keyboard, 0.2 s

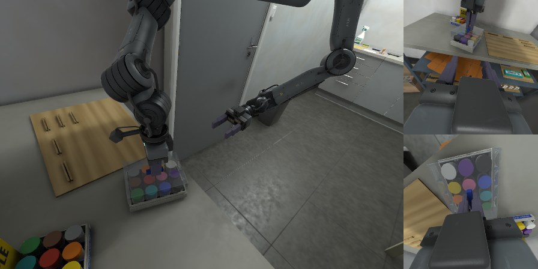R -75 441 355, 0 100 0, 38 0 -93, 11. L 135 424 559, -74 21 -64, -66 0 75, 60. Base. Camera 527, 9 63 77, 99 -14 0

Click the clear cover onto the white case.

R> f10 x11
